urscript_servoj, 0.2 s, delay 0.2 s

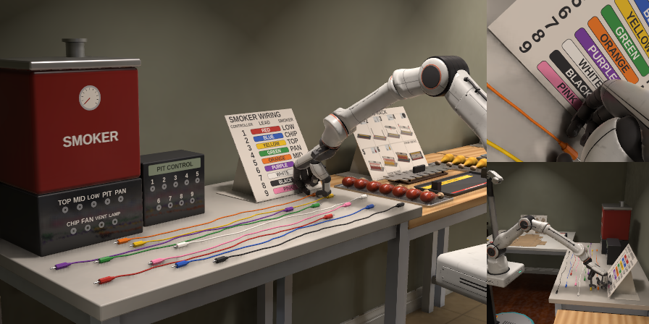R joints -3 45 74 -24 26 -6, 858 18 1, 5 -25 -97, 98 20 0, 13, tips 24 42 154, 25 91 157, 9 62 105, -14 57 94, -31 55 85. Torso joints 494. Base. Camera -869 1370 522, 83 -52 -18, -53 -85 0
servoj([-0.0535, 0.7912, 1.2875, -0.4197, 0.4556, -0.1090])
rq_move(230)
set_thumb([0.024, 0.042, 0.154])
set_index([0.025, 0.091, 0.157])
set_middle([0.009, 0.062, 0.105])
set_ring([-0.014, 0.057, 0.094])
set_little([-0.031, 0.055, 0.085])
set_torso([0.494])
set_base([0.000, 0.000, 0.0000])

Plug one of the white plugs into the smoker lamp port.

servoj([-0.0550, 0.7889, 1.2916, -0.4235, 0.4559, -0.1057])
rq_move(242)
set_thumb([0.024, 0.047, 0.154])
set_index([0.025, 0.086, 0.157])
set_middle([0.009, 0.062, 0.106])
set_ring([-0.014, 0.058, 0.094])
set_little([-0.030, 0.056, 0.085])
